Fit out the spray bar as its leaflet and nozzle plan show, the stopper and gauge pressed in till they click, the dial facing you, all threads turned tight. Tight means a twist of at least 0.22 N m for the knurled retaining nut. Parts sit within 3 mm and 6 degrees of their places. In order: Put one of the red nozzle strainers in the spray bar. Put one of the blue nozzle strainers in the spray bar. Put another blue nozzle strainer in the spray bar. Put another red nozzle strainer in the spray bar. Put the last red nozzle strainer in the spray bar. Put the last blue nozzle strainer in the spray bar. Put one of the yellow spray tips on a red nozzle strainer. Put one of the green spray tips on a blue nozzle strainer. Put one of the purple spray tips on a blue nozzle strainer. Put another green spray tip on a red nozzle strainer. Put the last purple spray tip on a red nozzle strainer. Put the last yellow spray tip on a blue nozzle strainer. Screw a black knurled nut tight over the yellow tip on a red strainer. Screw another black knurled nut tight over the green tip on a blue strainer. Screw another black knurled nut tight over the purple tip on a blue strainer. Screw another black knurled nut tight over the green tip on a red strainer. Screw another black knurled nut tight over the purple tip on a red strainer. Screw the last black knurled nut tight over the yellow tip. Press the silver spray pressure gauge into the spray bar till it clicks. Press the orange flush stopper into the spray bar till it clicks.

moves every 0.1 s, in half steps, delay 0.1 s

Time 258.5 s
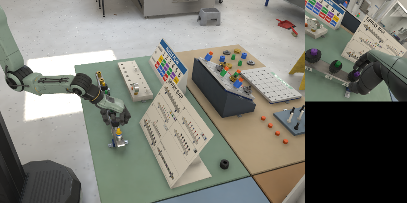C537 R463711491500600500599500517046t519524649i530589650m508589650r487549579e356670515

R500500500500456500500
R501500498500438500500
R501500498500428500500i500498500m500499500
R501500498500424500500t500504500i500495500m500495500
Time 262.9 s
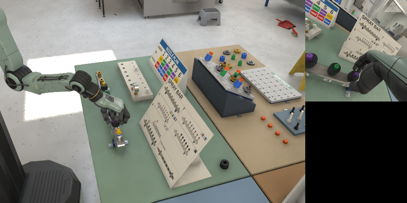C537 R463709491500600500600500507042t518525649i531586650m509587650r487550576e355671516

R504438500499506502500t501495500
R517426496498514504500
R528418494495522507500
R535418493494528508500
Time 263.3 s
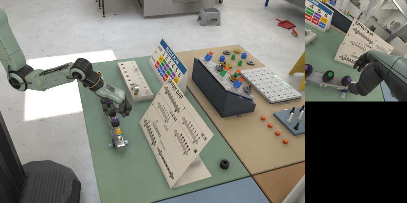C537 R465695491498600499600502499054t519520649i531592650m508593650r487548580e359670515

R537422494494532508500
R538426492494532508500
R538426492494532508500
R538428492496532509500
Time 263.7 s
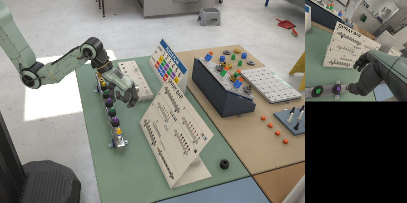C537 R473678489492600496597507475054t519519649i531593650m508593650r487548580e375665513

R538428492496532509500
R536432491496530509500
R534438492496526509500
R524452495498520506500
